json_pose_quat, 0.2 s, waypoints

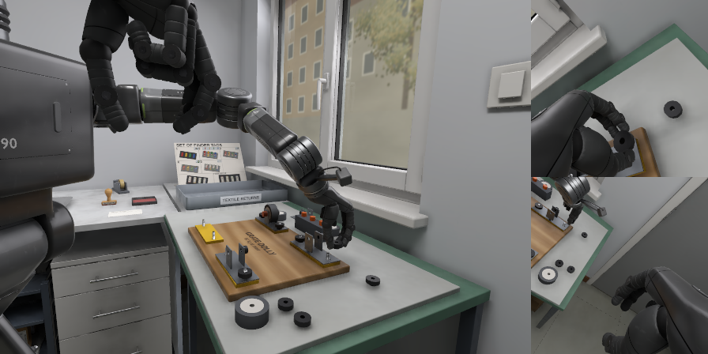R 416 -158 347, 0 0 -100, 82 58 0, 37, tips 15 21 124, 24 72 125, 6 73 125, -10 40 66, -22 39 59. L 602 254 91, 1 0 -100, -69 -72 -1, 21, tips 16 -29 125, 24 -65 126, 6 -65 125, -10 -42 56, -22 -42 51. Base. Camera 567 -385 335, -20 97 -15, 98 21 2
{"right": {"position": [0.416, -0.158, 0.347], "rotation": [0.000, 0.459, 0.888, 0.000], "gripper": 0.037, "thumb": [0.015, 0.021, 0.124], "index": [0.024, 0.072, 0.125], "middle": [0.006, 0.073, 0.125], "ring": [-0.010, 0.040, 0.066], "little": [-0.022, 0.039, 0.059]}, "left": {"position": [0.602, 0.254, 0.091], "rotation": [0.001, -0.928, 0.373, -0.005], "gripper": 0.021, "thumb": [0.016, -0.029, 0.125], "index": [0.024, -0.065, 0.126], "middle": [0.006, -0.065, 0.125], "ring": [-0.010, -0.042, 0.056], "little": [-0.022, -0.042, 0.051]}, "base": [0.000, 0.000, 0.000]}

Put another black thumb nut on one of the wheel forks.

{"right": {"thumb": [0.014, 0.021, 0.124], "index": [0.024, 0.072, 0.126], "middle": [0.006, 0.072, 0.125], "little": [-0.021, 0.039, 0.059]}, "left": {"position": [0.586, 0.264, 0.084], "rotation": [0.002, -0.947, 0.320, 0.000], "gripper": 0.006, "thumb": [0.017, -0.047, 0.120], "index": [0.023, -0.057, 0.123], "middle": [0.006, -0.056, 0.122], "ring": [-0.010, -0.041, 0.057]}}
